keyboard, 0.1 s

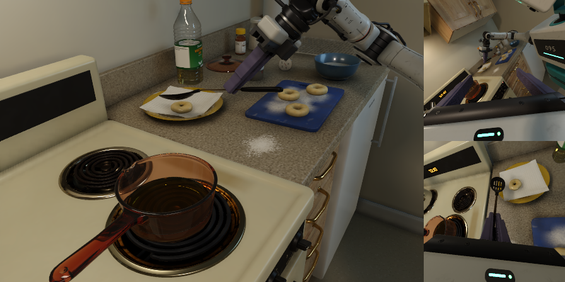R 38 285 737, -66 75 5, 53 42 74, 8. L 267 205 202, -19 14 97, 90 41 12, 128. Camera 412, -1 50 87, 100 3 0

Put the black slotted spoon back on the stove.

R> a4 f1 s19 i4 q1 x8
